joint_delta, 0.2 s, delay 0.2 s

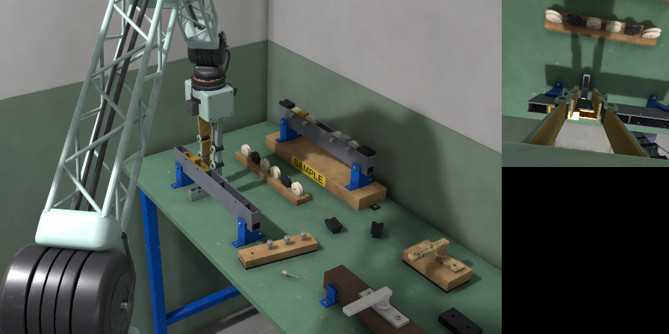R joints -35 55 83 0 43 48, 768 526 90, 0 0 -100, -22 -97 0, 35. Torso joints 195. Base. Camera -284 -630 991, 62 60 -50, 69 -72 0

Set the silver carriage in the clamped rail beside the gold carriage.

R500503500499498499501 B500500500
